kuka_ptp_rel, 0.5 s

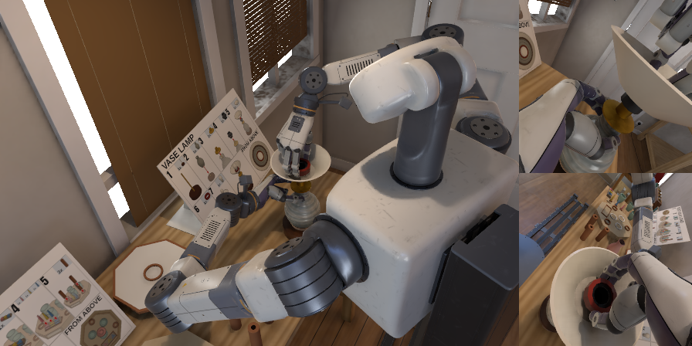R joints 98 45 -103 106 125 -60 -61, 450 -97 258, 0 -1 -100, -34 94 -1, 49, tips 15 16 124, 24 80 125, 6 79 125, -10 40 63, -21 39 57. L joints 47 28 -75 86 132 -35 -7, 453 -93 157, -60 -74 -31, -77 63 0, 36, tips 15 -20 124, 24 -69 126, 6 -72 125, -10 -43 56, -22 -42 51. Torso joints 771. Base. Camera -247 485 1066, 62 -40 -67, -61 -79 -9

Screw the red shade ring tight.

R: PTP_REL {A1 14.09, A2 2.53, A3 -16.23, A4 15.06, A5 -33.99, A6 19.81, A7 64.03}
R: GRIP(33.3)
R: SET_thumb({thumb_x 0.6, thumb_y 2.3, thumb_z -0.2})
R: SET_index({index_x -1.0, index_y -3.7, index_z -0.2})
R: SET_middle({middle_x 0.8, middle_y -3.9, middle_z -0.5})
R: SET_ring({ring_x 0.1, ring_y 0.2, ring_z -3.4})
R: SET_little({little_x -0.6, little_y 0.0, little_z -1.6})
L: PTP_REL {A1 0.09, A2 0.00, A3 -0.04, A4 0.04, A5 -0.01, A6 0.03, A7 0.11}
L: GRIP(20.7)
